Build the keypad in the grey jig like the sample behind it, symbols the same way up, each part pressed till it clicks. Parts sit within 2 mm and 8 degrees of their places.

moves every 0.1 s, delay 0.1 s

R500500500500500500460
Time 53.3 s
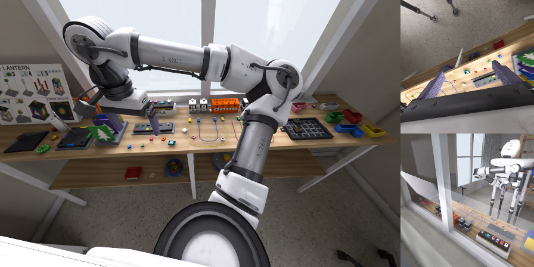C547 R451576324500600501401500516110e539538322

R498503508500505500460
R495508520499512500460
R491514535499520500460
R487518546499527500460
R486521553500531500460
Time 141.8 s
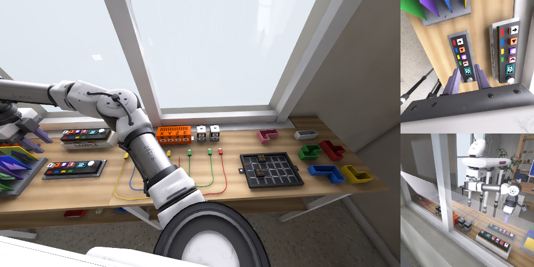C547 R360596325500600500494500600034e450553320

hold
hold
hold
hold
hold
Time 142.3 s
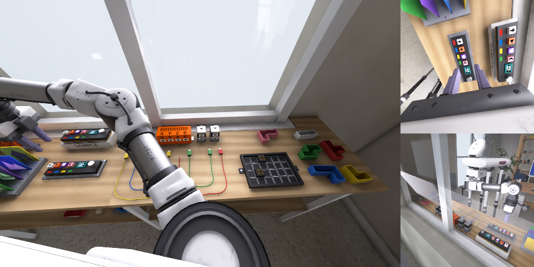C547 R360596325500600500494500600034e450553320

hold
hold
hold
hold
hold
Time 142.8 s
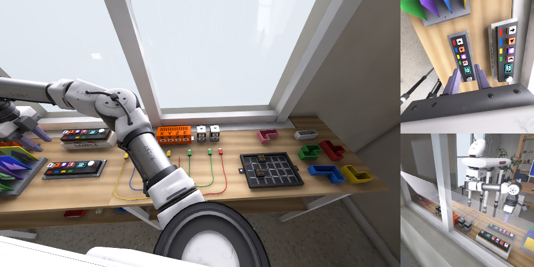C547 R360596325500600500494500600034e450553320

done
